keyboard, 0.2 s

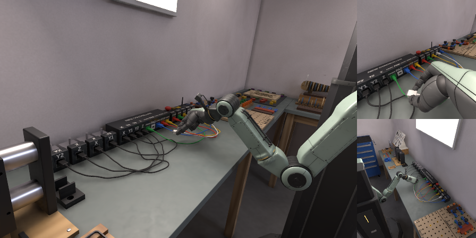R 38 358 883, -64 76 0, 1 1 100, 5, tips 21 38 148, 23 70 150, 8 54 76, -13 51 67. Base. Camera 425, 3 33 94, 100 -9 0

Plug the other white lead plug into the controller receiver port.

> a19 f2 w19 e11 x5
